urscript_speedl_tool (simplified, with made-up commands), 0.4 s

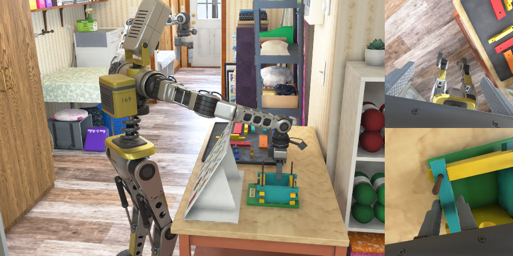R 320 727 1475, 0 100 0, -18 0 -98, 26. L -53 393 2185, 0 100 0, 57 0 -82, 110. Base. Camera 797, -1 34 94, 100 3 0

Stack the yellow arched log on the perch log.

right: speedl(in_tool([0.001, -0.003, -0.065, 0.00, 0.00, 0.00]), a=5)
right: rq_move(195)
left: speedl(in_tool([0.000, 0.000, 0.000, 0.00, 0.00, 0.00]), a=5)
left: rq_move(0)
set_base([0.000, 0.000, 0.000])
